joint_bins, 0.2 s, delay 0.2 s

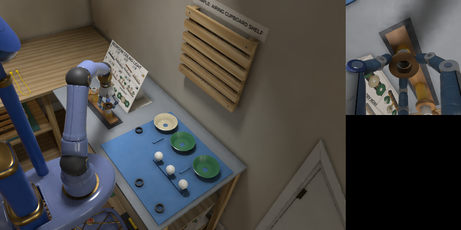R joints -54 33 -5 92 4 56 -84, 383 381 117, 0 0 -100, -66 75 0, 50, tips 0 -32 146, 29 17 146, -29 17 146. Torso joints 516. Base. Camera -57 -716 1200, 46 54 -70, 81 -58 8

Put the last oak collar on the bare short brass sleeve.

129 134 129 131 128 119 128 63 128 128 128 128 128 128 128 128 128 128 128 128 128
